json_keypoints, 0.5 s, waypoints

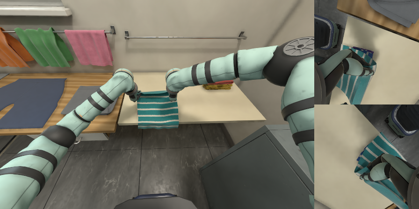R 662 -121 863, 89 -8 -44, -44 4 -90, 0, tips 12 33 106, 19 40 105, 4 42 106. L 664 72 863, 82 -37 -44, 40 -18 90, 0, tips 13 -32 106, 18 -41 105, 6 -41 106. Base. Head -3 34. Camera 205 -4 1271, 67 -4 -75, -5 -100 1
{"right": {"points": [554.9, -110.8, 916.1, 666.6, -121.3, 872.2, 657.8, -120.5, 854.3], "thumb": [12.2, 33.3, 105.6], "index": [18.8, 40.3, 104.9], "middle": [3.7, 41.6, 105.6]}, "left": {"points": [565.5, 116.2, 915.7, 667.7, 69.8, 872.0, 659.7, 73.4, 854.0], "thumb": [12.9, -32.4, 106.1], "index": [17.6, -41.4, 105.3], "middle": [6.4, -40.9, 105.7]}, "base": [0.0, 0.0, 0.000], "head": [-0.050, 0.601]}

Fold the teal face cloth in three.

{"right": {"points": [591.8, -111.4, 881.0, 703.5, -121.7, 837.0, 694.7, -120.8, 819.0], "thumb": [14.6, 57.1, 95.7], "index": [15.7, 26.5, 98.4], "middle": [4.1, 34.9, 102.2]}, "left": {"points": [602.3, 116.5, 880.5, 704.5, 70.3, 836.5, 696.4, 73.9, 818.6], "thumb": [15.4, -58.1, 96.0], "index": [16.4, -28.5, 98.7], "middle": [4.5, -33.3, 101.5]}, "base": [-0.2, 0.0, 0.000], "head": [-0.052, 0.598]}
